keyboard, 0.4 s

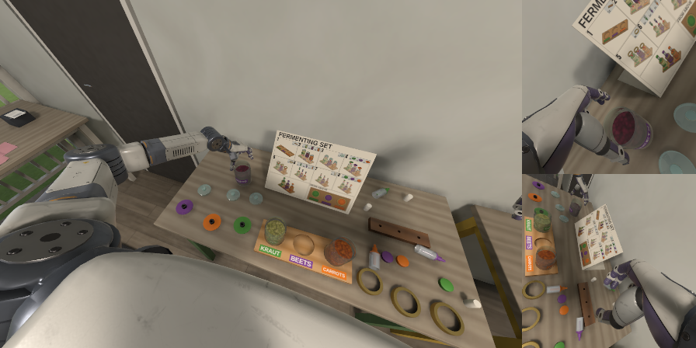R 567 341 132, 0 100 0, -50 0 87, 44, tips 15 17 124, 24 76 125, 6 77 125, -10 40 66, -21 39 60. L -93 619 550, 0 100 0, -74 0 -67, 96, tips 15 11 123, 24 -104 125, 6 -105 126, -10 -40 66, -21 -39 59. Base. Head 20 52. Camera 768, 0 79 61, 100 0 0

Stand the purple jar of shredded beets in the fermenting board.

L> f30
